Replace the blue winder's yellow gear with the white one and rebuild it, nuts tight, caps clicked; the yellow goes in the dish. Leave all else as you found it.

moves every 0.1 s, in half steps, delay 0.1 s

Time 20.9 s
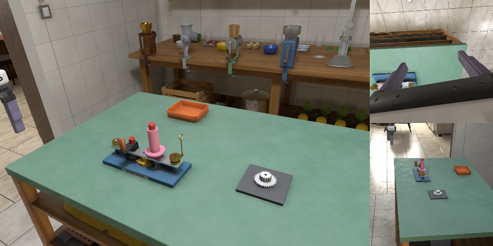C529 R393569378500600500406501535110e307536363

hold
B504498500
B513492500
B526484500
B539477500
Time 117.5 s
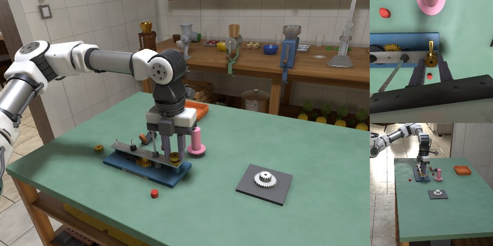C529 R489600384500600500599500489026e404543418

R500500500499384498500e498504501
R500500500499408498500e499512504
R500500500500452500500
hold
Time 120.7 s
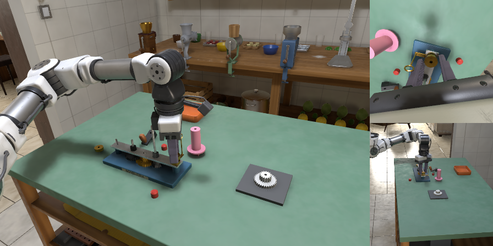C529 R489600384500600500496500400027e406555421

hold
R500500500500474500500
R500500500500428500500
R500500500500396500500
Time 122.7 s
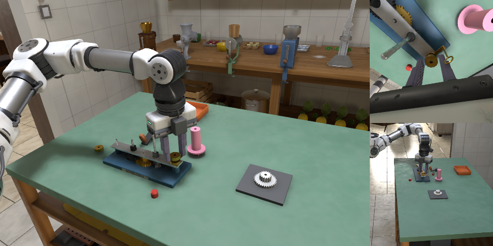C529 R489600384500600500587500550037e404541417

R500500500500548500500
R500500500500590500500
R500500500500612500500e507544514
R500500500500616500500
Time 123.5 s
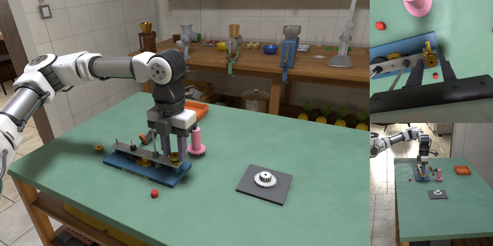C529 R489600384500600500572500431035e406554421

R500500500501616502500e502500499
R500500500500610500500
R500500500500570500500
R500502500498526501500
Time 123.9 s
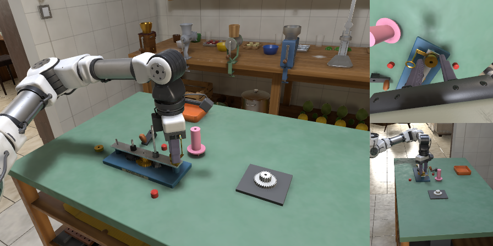C529 R489600384500600500501500400035e407556421

hold
R500500500500500500500
R500500500500500500465
hold
hold
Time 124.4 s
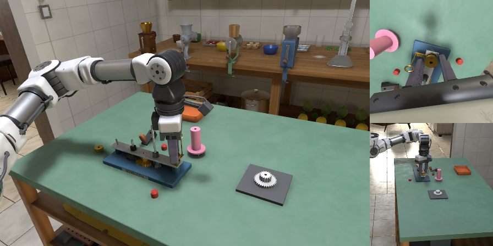C529 R489600384500600500496500400035e407556421

hold
hold
hold
R500500500500492500500
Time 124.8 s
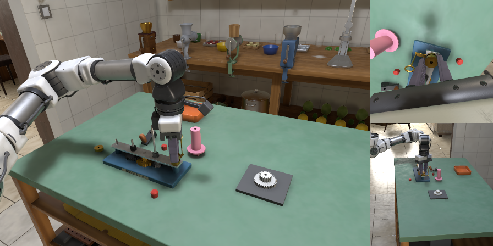C529 R489600384500600500496500400025e407556421

R500498500502452499500
R500498500502410499500
R500498500500388500500
R500498500502384499500
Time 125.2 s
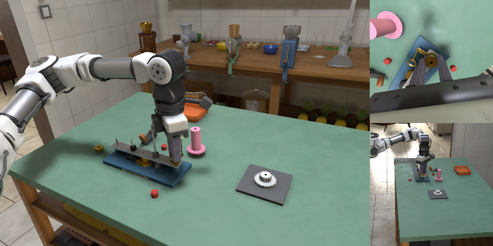C529 R489600384500600500549500413025e406551420

R500498500502384499500e495464491
R500498500502384499500
R499498498500384500500
R499498498500382500500e499490496
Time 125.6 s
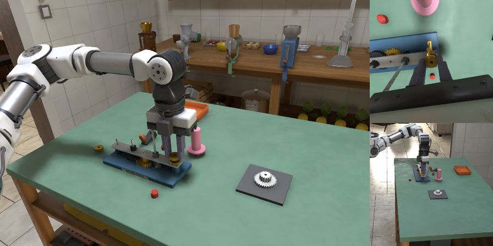C529 R489600384500600500598500479025e404543418

R499498498502382499500e499496498
R499498498500392500500
R499498498500432500500
R499498498500474500500
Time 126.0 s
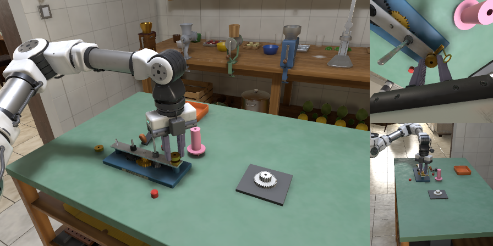C529 R489600384500600500588500548025e404540417

hold
hold
R499498498500500500510
hold
hold
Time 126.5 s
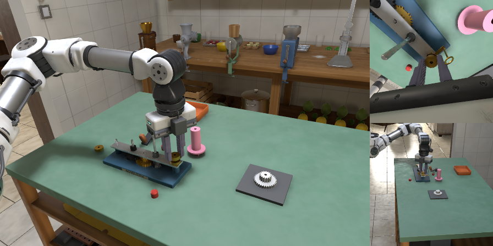C529 R489600384500600500586500551025e404540417

hold
R500500500500510500500
R501502502500548500500
R501502502500590500500
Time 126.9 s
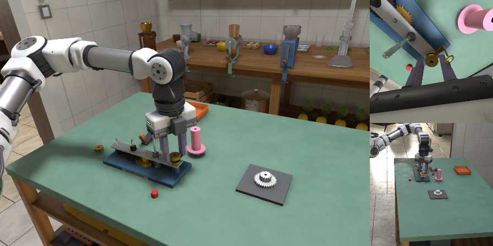C529 R489600384500600500589500545035e404541417

R500500500500612500500e507546514
R500500500500616500500
R500500500500616500500
R500500500501616502500
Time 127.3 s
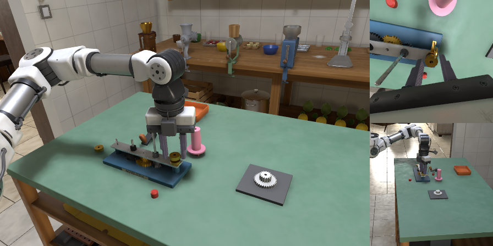C529 R489600384500600500594500467035e405550420

R500500500501618502500
R500500500499618503500
R500500500498616501500e501508502
R500500500500608500500
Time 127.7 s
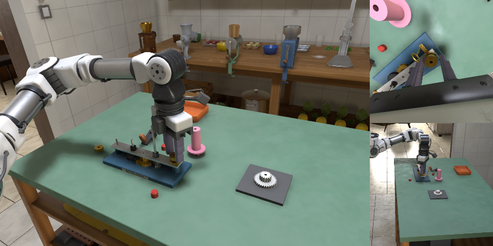C529 R489600384500600500537500407035e407555421

R500500500500570500500
hold
R500500500500504500500
hold
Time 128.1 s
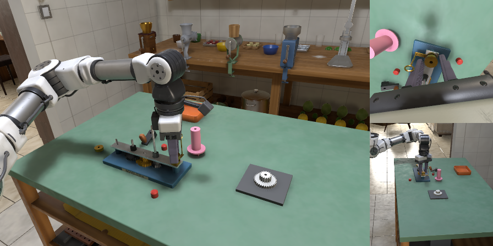C529 R489600384500600500496500400035e407556421

R500500500500500500465
hold
hold
hold
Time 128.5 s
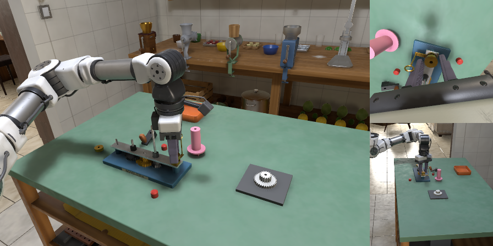C529 R489600384500600500496500400035e407556421

hold
hold
R500500500500492500500
R500500500500452500500
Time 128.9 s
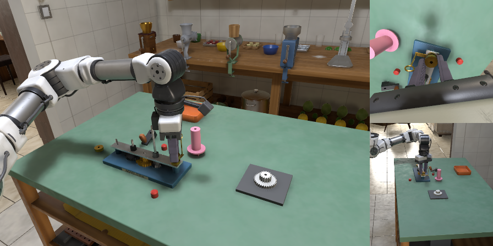C529 R489600384500600500497500400026e407556421

R500500500500410500500
R500500500500388500500
R500500500502384499500
R500500500502384499500
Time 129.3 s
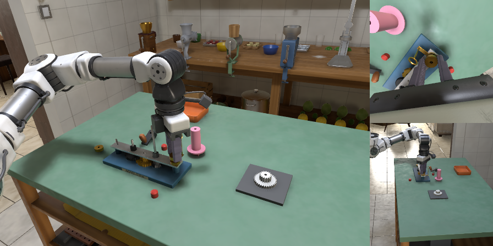C529 R489600384500600500557500418026e405548420

R500500500502384499500
R500500500500382500500e497476492
R500500500499382498500e499496498
R500500500500384500500e499488496
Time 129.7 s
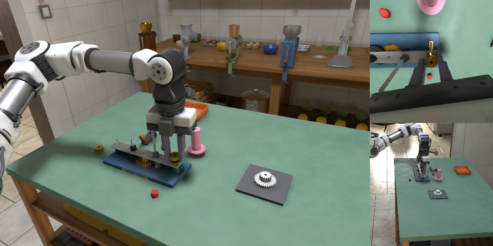C529 R489600384500600500599500490026e404543418

R499500498502392499500e498484494
R499500498502430499500
Re501504502
R500500500500496500500
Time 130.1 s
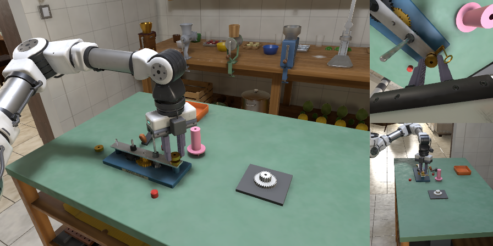C529 R489600384500600500587500550026e404541417

hold
R499500498500500500510
R499500498500500500509
hold
hold
